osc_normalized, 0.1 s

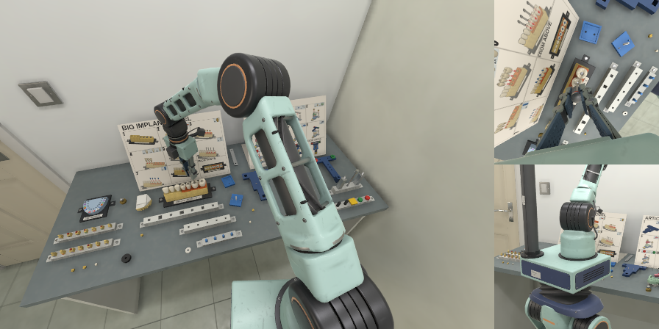R 503 345 139, 0 0 -100, -60 -80 0, 17. Base. Camera -1 133 740, 67 -2 -74, -3 -100 0

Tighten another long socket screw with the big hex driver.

[-0.003, -0.001, 0.001, -0.004, -0.002, 0.306, 0.99, 0.000, 0.000, 0.000]
